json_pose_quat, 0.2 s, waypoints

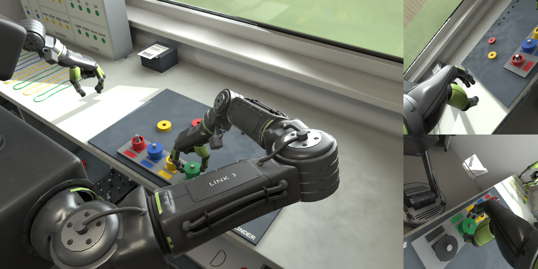R 404 -75 65, 0 -5 -100, -44 90 -4, 38, tips 13 19 124, 23 71 125, 6 73 125, -10 43 56, -22 42 51. L 408 320 158, -1 0 -100, -94 34 1, 31, tips 15 -24 124, 24 -70 125, 6 -70 125, -10 -40 66, -21 -39 60. Base. Camera -62 -485 709, 59 48 -65, 61 -79 -2
{"right": {"position": [0.404, -0.075, 0.065], "rotation": [0.005, 0.225, -0.974, 0.023], "gripper": 0.038, "thumb": [0.013, 0.019, 0.124], "index": [0.023, 0.071, 0.125], "middle": [0.006, 0.073, 0.125], "ring": [-0.010, 0.043, 0.056], "little": [-0.022, 0.042, 0.051]}, "left": {"position": [0.408, 0.320, 0.158], "rotation": [0.007, 0.574, -0.819, -0.003], "gripper": 0.031, "thumb": [0.015, -0.024, 0.124], "index": [0.024, -0.070, 0.125], "middle": [0.006, -0.070, 0.125], "ring": [-0.010, -0.040, 0.066], "little": [-0.021, -0.039, 0.060]}, "base": [0.000, 0.000, 0.000]}

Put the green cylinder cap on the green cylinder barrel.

{"right": {"position": [0.403, -0.077, 0.063], "rotation": [0.009, 0.017, -1.000, 0.024], "gripper": 0.023, "thumb": [0.016, 0.036, 0.121], "index": [0.023, 0.064, 0.123], "middle": [0.006, 0.064, 0.123], "ring": [-0.010, 0.042, 0.056], "little": [-0.021, 0.041, 0.051]}, "left": {"rotation": [0.006, 0.574, -0.819, -0.004], "little": [-0.021, -0.039, 0.059]}}
